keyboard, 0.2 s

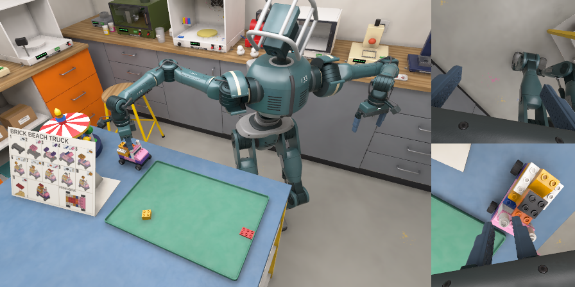R -413 773 902, -1 100 0, -35 0 94, 26. L 621 758 950, 1 100 0, -97 1 -26, 110. Base. Camera 906, -3 66 75, 100 5 0

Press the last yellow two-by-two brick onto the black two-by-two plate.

R> d21 r18 s18 e2 z19
